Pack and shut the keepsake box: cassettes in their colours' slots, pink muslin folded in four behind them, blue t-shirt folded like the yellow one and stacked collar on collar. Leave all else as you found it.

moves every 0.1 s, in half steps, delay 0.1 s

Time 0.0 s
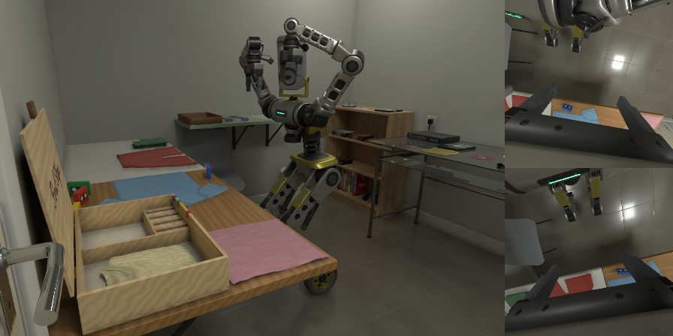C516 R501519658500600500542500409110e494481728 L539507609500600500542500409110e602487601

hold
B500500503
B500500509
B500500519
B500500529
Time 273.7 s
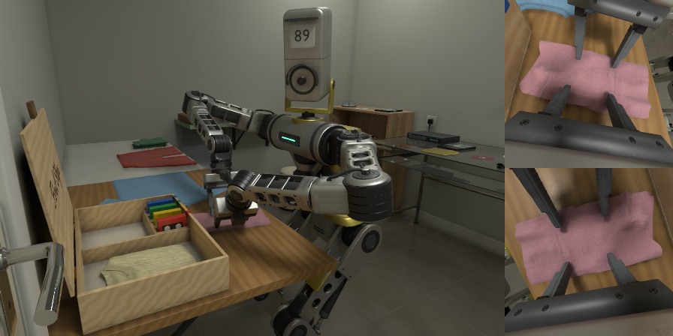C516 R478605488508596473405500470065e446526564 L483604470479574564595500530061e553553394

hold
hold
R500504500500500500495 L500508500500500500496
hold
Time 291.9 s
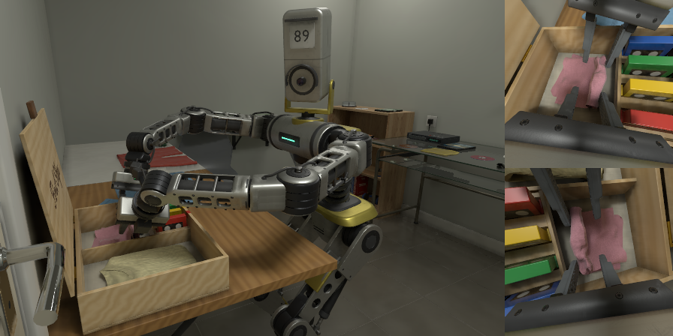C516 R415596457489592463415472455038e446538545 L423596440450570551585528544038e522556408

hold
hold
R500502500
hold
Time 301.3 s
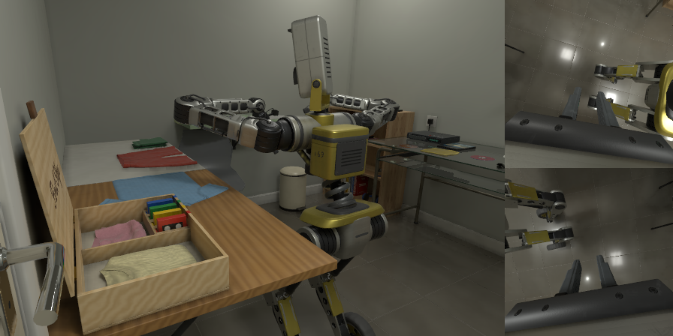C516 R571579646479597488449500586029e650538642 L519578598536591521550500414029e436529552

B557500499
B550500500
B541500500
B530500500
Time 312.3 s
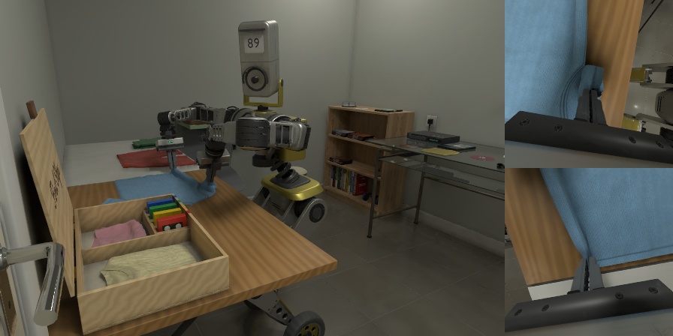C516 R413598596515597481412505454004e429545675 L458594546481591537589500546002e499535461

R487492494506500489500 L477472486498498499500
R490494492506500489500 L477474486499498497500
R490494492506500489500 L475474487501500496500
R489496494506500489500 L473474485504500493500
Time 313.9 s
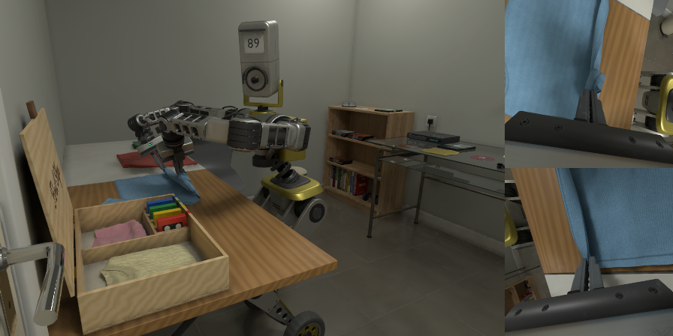C516 R405597591547588498419542458004e414542655 L433584531499588547586477545002e493538465

R495506496506500489500e489498477 L472522482503498490500
R495506496506500489500 L473522485502500492500
R494504498506500489500 L477522486504500493500
R494506498506500489500 L477524486504500493500
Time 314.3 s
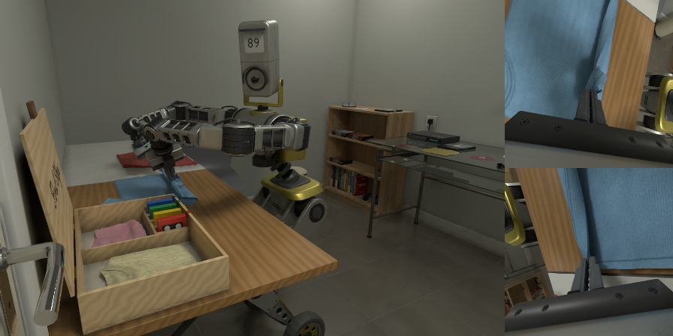C516 R403598590554584501423550460004e412542650 L427589528505587550584470545002e489542467

R495504496505500491500 L480524489504500493500
R497504497505500491500 L484520492502500494500
R496504499504500493500 L488518492502500494500
R496504499502500494500 L490516492
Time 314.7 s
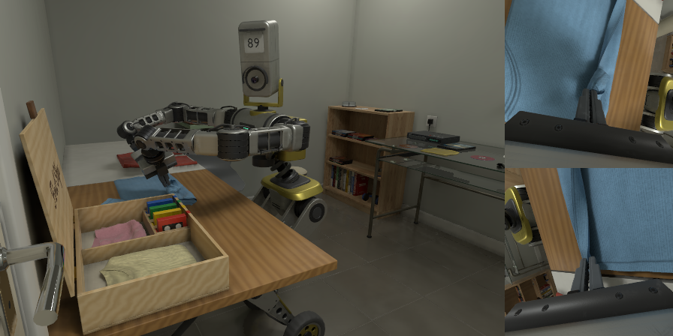C516 R402599590560580504427557462004e410543646 L423594526509585552583464544002e485546470

R498504499501500496500 L493514496501500498500
R500502500501500496500 L494508498501500498500
L496504499
hold
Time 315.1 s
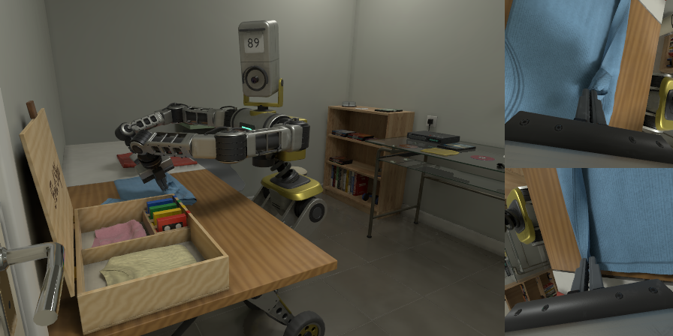C516 R402599590562578505428559463004e409544645 L422596525511585552582463544002e484547471

hold
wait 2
R500500500500500500510 L500500500501500498507
R500500500500500500504
L500502500
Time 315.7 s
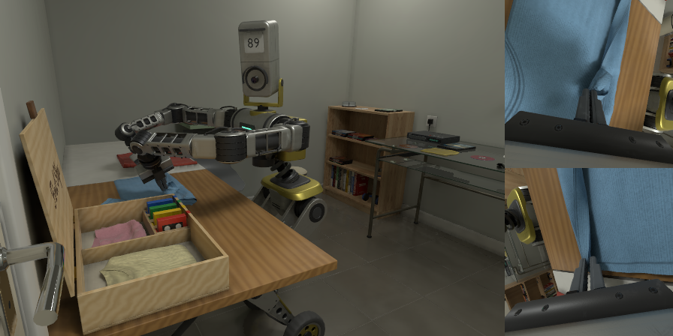C516 R402599590562578505428559462014e409544645 L422596525511584552582462543008e484547471

hold
R500500500500500500510 L500502500499500502510
hold
R500500500500500500510 L501502498500500500511
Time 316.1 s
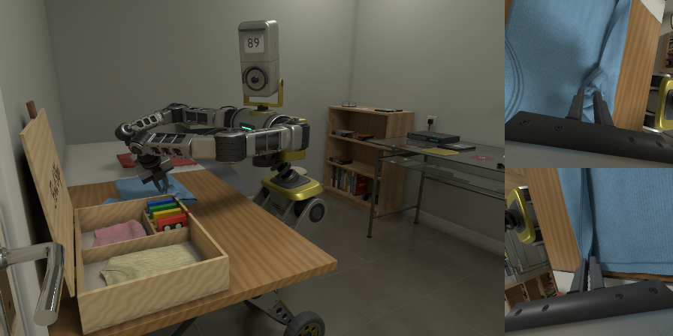C516 R402599590562578505428559462016e409544645 L422596525511585552582463543018e484547471

L501504498
R500498500500500500507 L500504500500500500507
hold
L500502500
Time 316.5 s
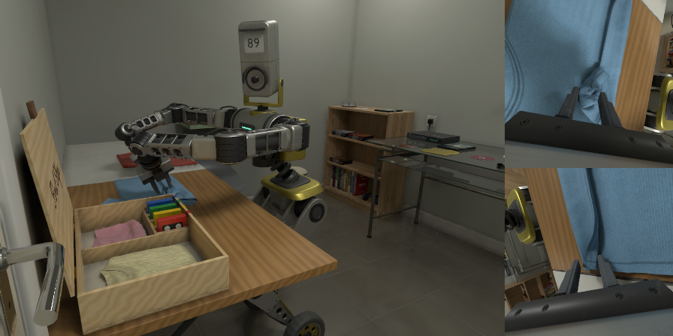C516 R402599590562578505428559462032e409544645 L422597525511585552582463544036e484548471

hold
hold
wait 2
R496502499499500502500 L496504499
R493502496498500506500 L490506497499500504500
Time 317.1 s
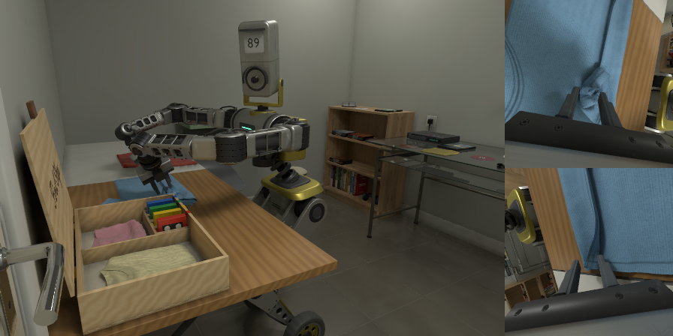C516 R402599590562579505428559462032e409544645 L422597525511585552582463543036e484548471

R489502494498500508500 L487510494498500508500
R485500493495500509500 L484510491498500508500
R482502492494500511500 L478512489497500510500
R480502491493500515500 L475510487494500513500
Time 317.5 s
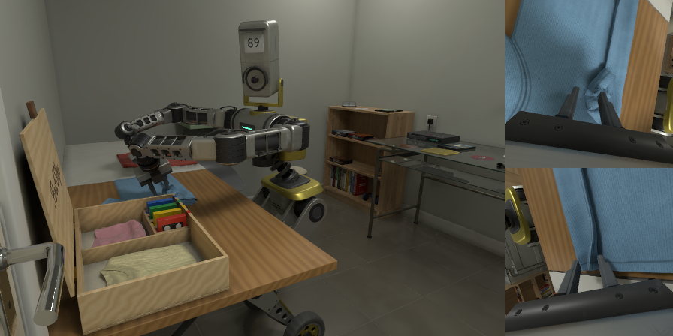C516 R399599588557582503425553461032e409543645 L419599523506586551584468544036e483549472

R480502489493500515500 L473506487494500513500
R482500490493500515500 L469500486494500513500
R482496490491500514500 L469498486494500513500
R482492492491500514500 L471494486494500513500
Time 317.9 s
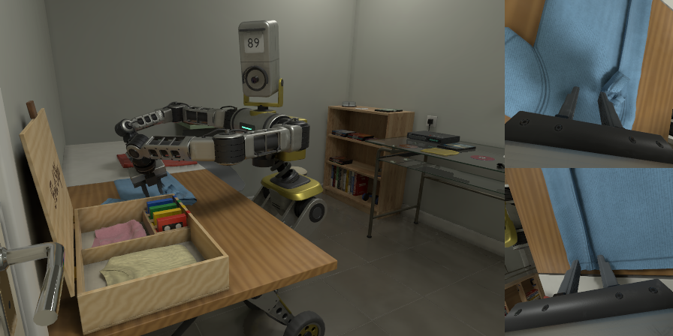C516 R395600586547588498420542458032e410542647 L413600520498588547587478545036e482548473

R484490491493500515500 L480492491494500511500
R486486491493500515500e505488510 L489490494495500509500
R489482494491500514500e506486513 L495486496496500507500
R493482496493500515500 L498480499498500508500
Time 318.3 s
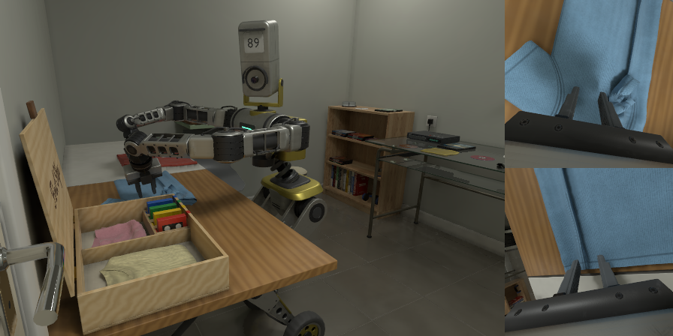C516 R392596584536593492415529456032e411540649 L409598518491590543588487546036e482546473

R497478497494500513500 L500474500498500506500
R501472498494500513500 L502468501496500505500
R504466499494500513500 L505462504496500505500
R508462501494500513500 L508460502498500506500
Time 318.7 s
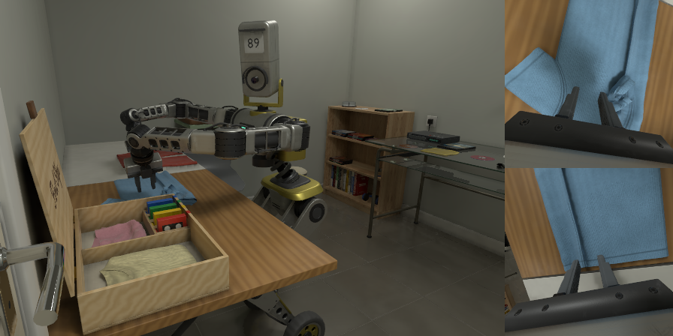C516 R391591584527595488413519455032e413538653 L409592518487590541588492546036e484543471

R508462501494500511500 L508462502499500504500
R508466502495500509500 L507466504497500503500
R508474502496500507500 L505474504
R506482502 L506480502499500502500
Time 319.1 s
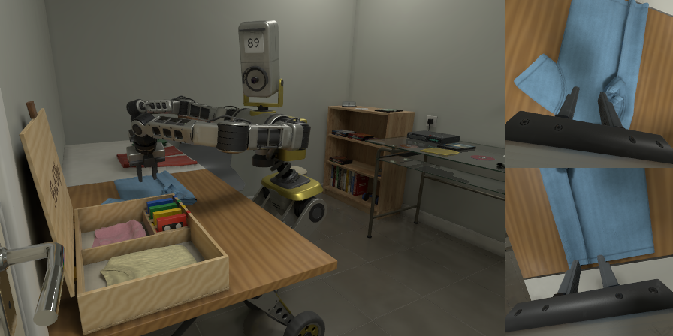C516 R393583584519597483412509454032e416537657 L411584519484591539589496546036e486539470

R504490499499500502500 L502490501
hold
hold
hold
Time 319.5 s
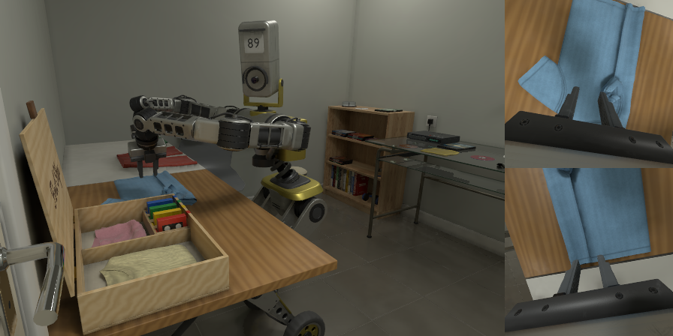C516 R394582584518597483412508454032e416536658 L411582519484591539589496546036e486538470

R504504499 L509500505498500499497e504486499
R509506499499500502500 L517502512496500499492e507482498
R515510499501500504500 L525502519492500498500e504484499
R520514498503500505497 L534504524489500496493e504484499
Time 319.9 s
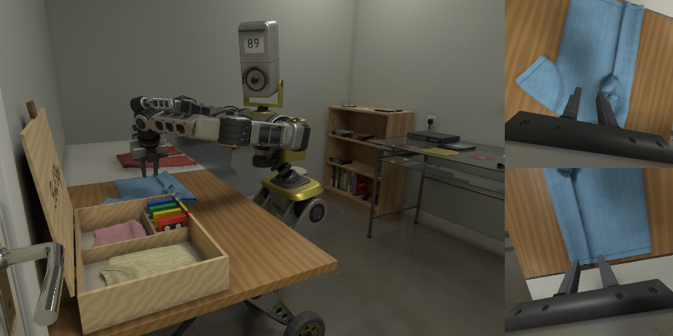C516 R395582584517597483411507454032e417537658 L413583521484591537589496546028e487535470

R521518499504500506500 L540506526487500496500e504484499
R521520499504498508500 L543506529487500496493
R520522498502498507500 L543508529485500495500
R520522498502500507500 L541510528485502495495
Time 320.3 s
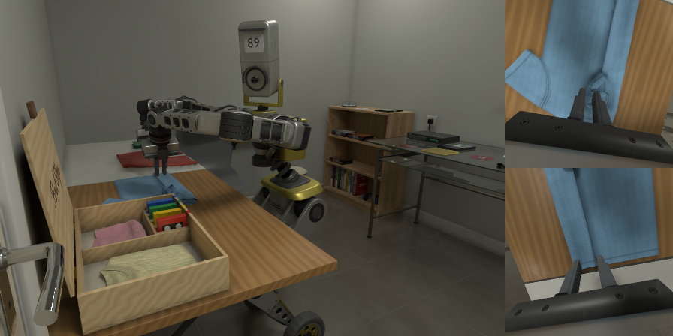C516 R400587584512598486412504453029e417538660 L422584527487595528588499547014e488531470

R518522497502500507500 L539512528487502496500
R516522497502500507497 L540514526485500495500
R514524496503500505497 L540520526483500494500
R511526497 L540528526483500494492
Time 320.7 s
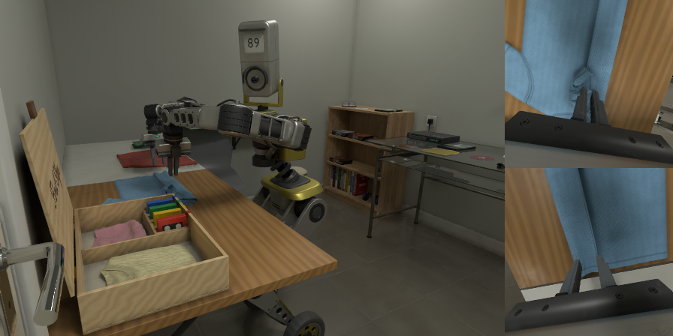C516 R404592583507599487411500454026e417539660 L431587533491598516589501546008e486527473

R511528497 L532536519485500495500
R511528497 L522540511487500496500
R509526497 L513542506492500498500
R508524496e499500497 L503540503
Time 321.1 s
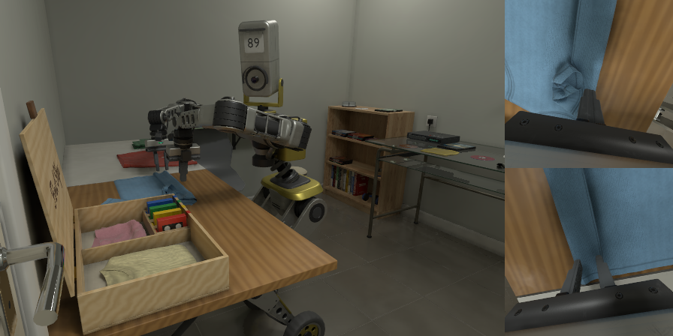C516 R406598582507599488411500454026e417540660 L437595537494600505589503546000e483528477

R505520497 L501534503e495510503
R501512498 L500526500
R500506500 L500512500
hold
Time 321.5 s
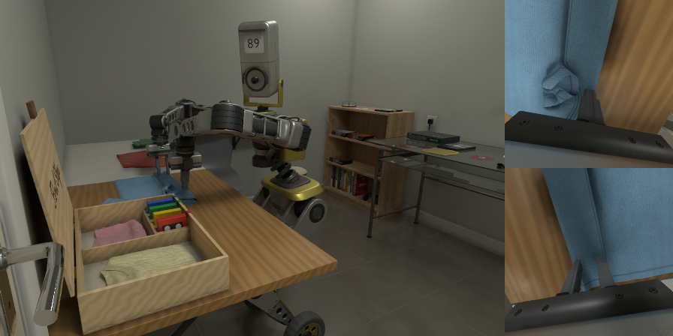C516 R407601582507599488411500454026e417540659 L438602537494600505589503546000e481530477

hold
hold
R500502500 L500502500
L500504500
R501502498 L500506500
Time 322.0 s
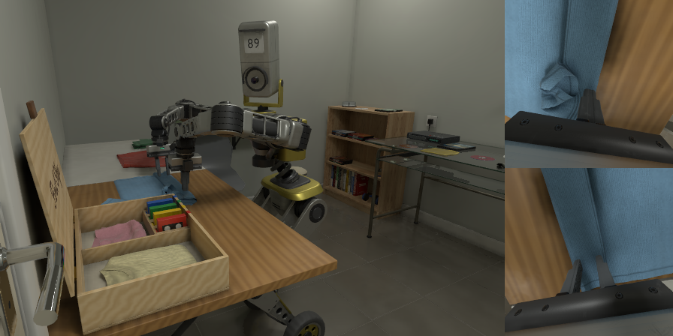C516 R407602582507599488411500454026e417541659 L438602537494600505589503546000e481530477

R501502498 L500506500
R500502500 L498506499
R500502500 L497506501
R500502500 L499506502
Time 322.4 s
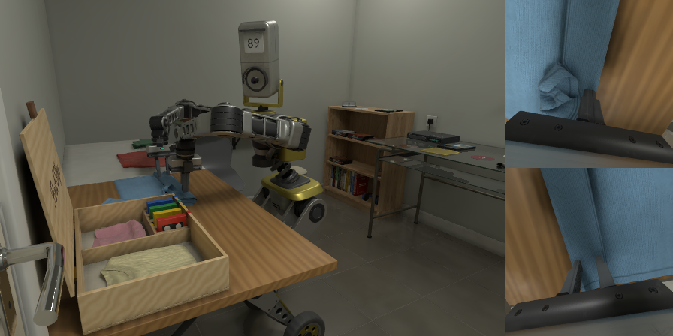C516 R407602582507599488411500454026e416541659 L437604537494600505589503546000e481531477

R500502500 L500506500
R500502500 L500506500
R500502500 L500506500
R500502500
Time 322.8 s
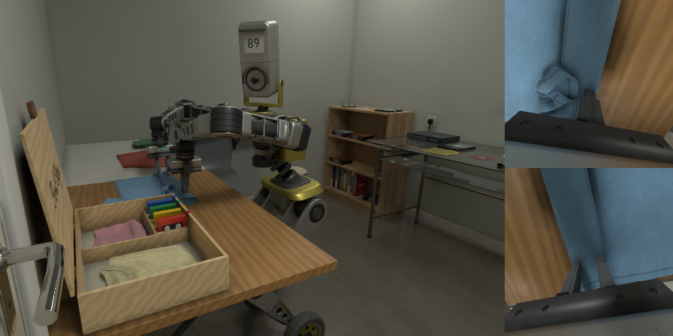C516 R407603582507599488411500454026e416541659 L437605537494600505589503546000e481531477

R500502500
R500502500 L500504500
R500502500
R500502500 L499504497
R500502500 L495504496500500500513
R501502498 L491504495
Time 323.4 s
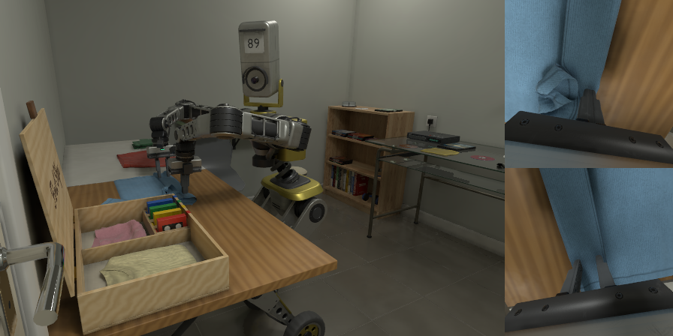C516 R407603582507599488411500454026e416541659 L437605537494600505589503546000e481531477

R501502498 L489504494500500500518
R500502500 L486504491
R500502500 L486504491500500500532
R500504500 L485504493
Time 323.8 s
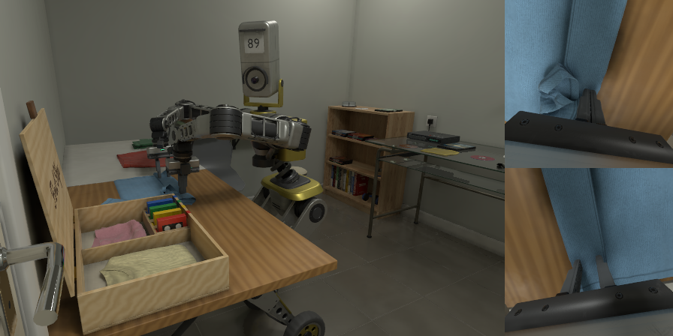C516 R407604581507599488411500454026e416541659 L434605536494600505589503546032e481532477

L484502492500500500515
L484504491
L484504491500500500515
R498504499 L484504492
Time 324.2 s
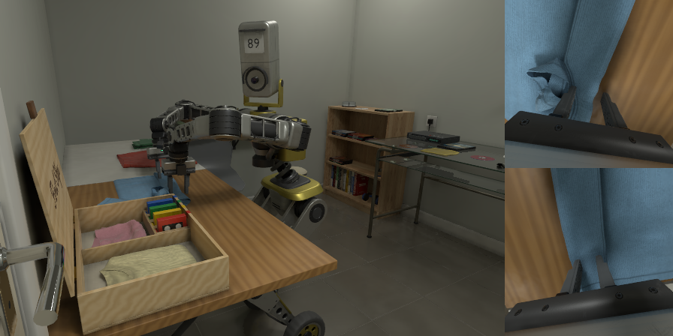C516 R407604581507599488411500454026e416541659 L432605534494600505589503546059e480533478

L484504492500500500515
R500502500 L485504493
R500502500 L486504491500500500515
R500504500 L486504491
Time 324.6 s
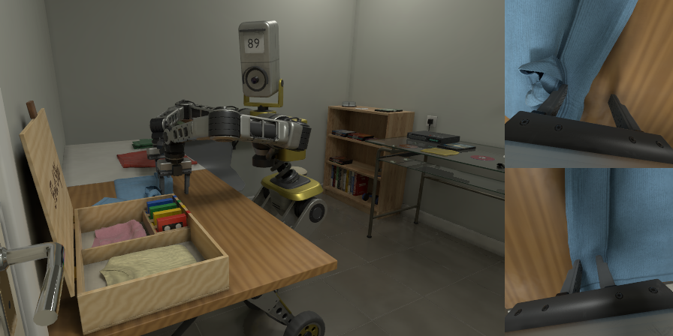C516 R407604581507599488411500454026e416541659 L428605533493600505589504546089e479534478

L486504491500498500513
L489506494
R500504500 L491506495500500500505
hold
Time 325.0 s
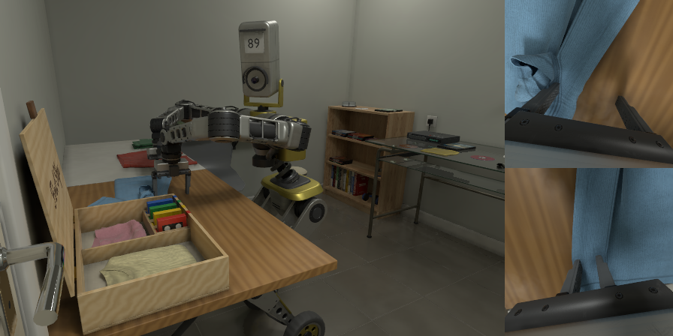C516 R407604581506599487411500454026e416541659 L426605531494600505589503546109e479534479

L497504497
hold
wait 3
L497504497501498498500
L499504497501498496500
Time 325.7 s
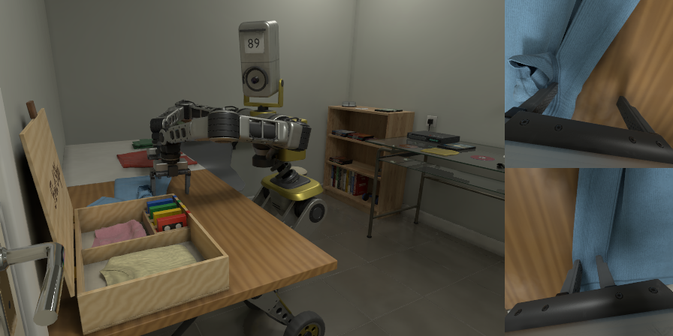C516 R407604581506599487411500454026e416541659 L426605531494600505589503546108e479535479

hold
L501504498502500494500
L501506498
hold
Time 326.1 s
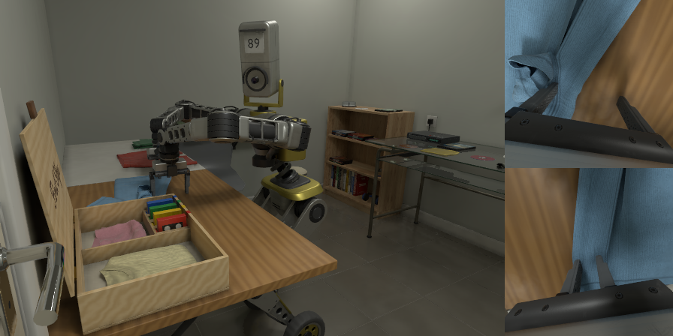C516 R407604581506599487411500454026e416541659 L426605531496600506589501546109e479535479

L503508499
L504508499
L508508502501498496497
L511508504501498496494
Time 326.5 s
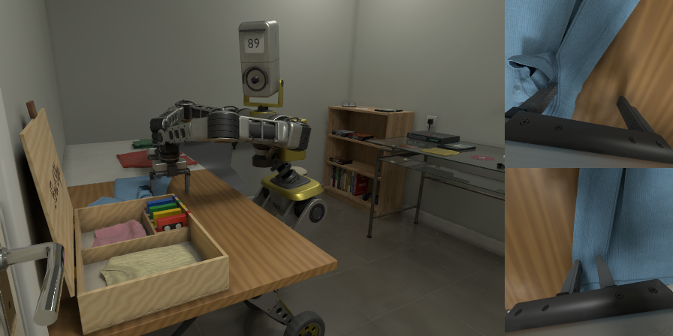C516 R407604581507599487411500454026e416541659 L426605532495600506589501546106e479535479

L515506505
L517506506501500496496
L519506506
L523506507501500496496
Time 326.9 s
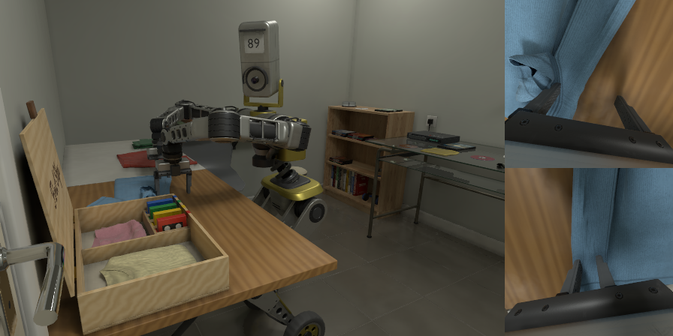C516 R407604581507599487411500454026e416541659 L429605533495600506589502546100e479534478

L523506507
L522506509501500496496
L522506509
L522506509501500496496
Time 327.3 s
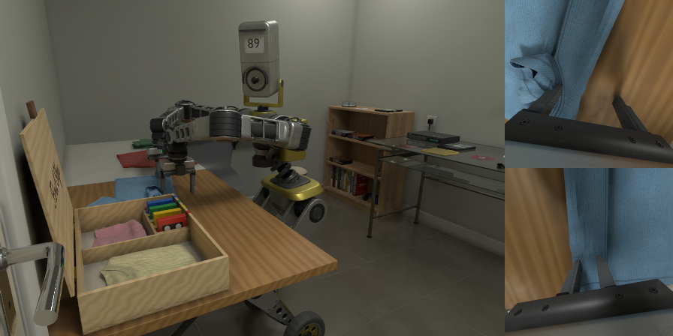C516 R407604581507599488411500454026e416541659 L434605535495600506589502546089e480533477

L523508507
L523508507501498496496
L524506510
L524506510501500496495
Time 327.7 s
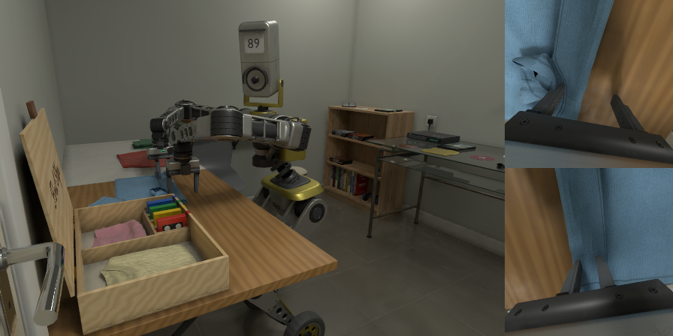C516 R407604581507599488411500454026e416541659 L437605536495600505589502546085e481533477

L524506510
L522506509503500497496
R506504502 L522506509
R510502503 L525506508501500496496
